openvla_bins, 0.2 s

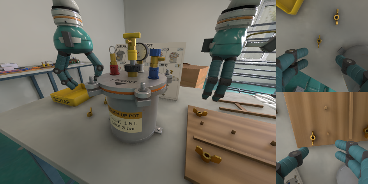R 208 -4 265, 1 91 41, -52 35 -78, 47, tips 0 -33 145, 12 31 147, -12 32 147. L -171 -31 295, 1 91 41, 97 -10 20, 49, tips 0 33 145, 12 -32 146, -12 -33 146. Base. Head 13 24. Camera 223, 0 -91 -41

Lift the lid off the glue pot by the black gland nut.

121 103 99 128 140 133 97 128 128 128 128 128 128 128 128 128 138 92 108 129 125 128 100 128 128 128 128 128 128 128 128 128 128 128 128 128 128
